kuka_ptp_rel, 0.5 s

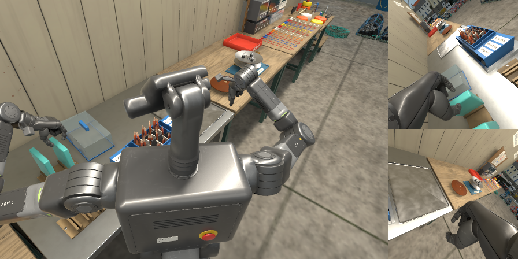R joints 62 50 -41 105 49 -95 45, 524 -297 1121, 0 0 -100, 98 -18 0, 14, tips 15 27 124, 15 67 125, 6 44 74, -10 40 66, -21 39 59. L joints 6 66 14 97 92 -84 -41, 391 455 1047, 0 0 -100, -70 71 0, 18, tips 15 -24 124, 15 -70 125, 6 -43 74, -10 -40 66, -21 -40 59. Torso joints 379. Base. Camera -325 55 1753, 72 -16 -68, -15 -99 7

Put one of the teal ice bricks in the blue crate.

R: GRIP(13.8)
L: PTP_REL {A1 -1.94, A2 -1.75, A3 -0.61, A4 0.08, A5 -2.33, A6 2.10, A7 -0.23}
L: GRIP(18.4)
